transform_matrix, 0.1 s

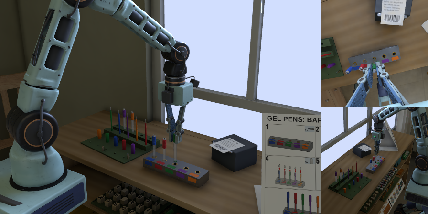R 432 -182 140, 0 0 -100, -7 -100 0, 12. Camera -509 -759 644, 78 52 -34, 56 -83 -1
matrix: 0.998 -0.066 0.003 0.432 -0.066 -0.998 -0.002 -0.182 0.003 0.002 -1.000 0.140; gripper: 0.012

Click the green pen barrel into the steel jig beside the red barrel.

matrix: 0.998 -0.067 0.003 0.432 -0.067 -0.998 -0.002 -0.182 0.003 0.002 -1.000 0.133; gripper: 0.000
